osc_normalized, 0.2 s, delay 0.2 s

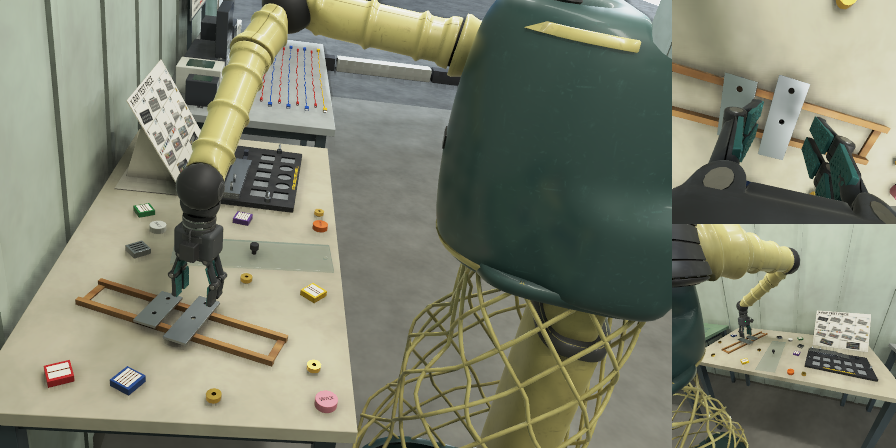R 620 188 83, 0 0 -100, -100 9 0, 63. Base. Camera 233 1157 835, 12 -87 -48, -97 -20 13

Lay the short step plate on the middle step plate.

[-0.002, 0.007, -0.101, 0.000, 0.000, 0.000, -0.12, 0.000, 0.000, 0.000]
